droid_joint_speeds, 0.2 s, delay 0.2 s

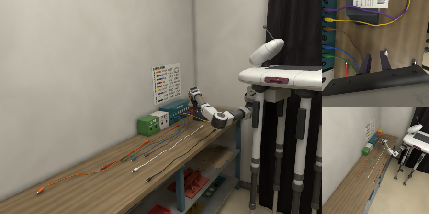R joints -93 88 68 116 69 89 31, 629 181 113, 24 -35 -90, -84 -55 -1, 26. Torso joints 557. Base. Camera -655 1452 668, 79 -56 -26, -59 -80 -7

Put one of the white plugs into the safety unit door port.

[-0.09, -0.16, 0.11, 0.02, -0.02, 0.21, 0.58, 0.76, 0.000, 0.000, 0.000, 0.00]
